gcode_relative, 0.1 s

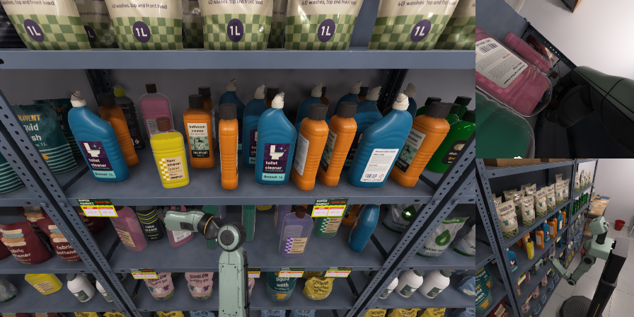R 621 229 1028, 90 44 4, -44 90 0, 25, tips 20 33 148, 31 77 150, 8 77 149, -14 52 68. Base. Head 0 31. Camera 121 1 1512, 85 0 -52, 0 -100 0

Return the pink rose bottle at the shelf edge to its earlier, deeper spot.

G91 G1 X6.6 Y1.1 Z-0.2 A0.0 B-0.1 C-0.7 S10.0
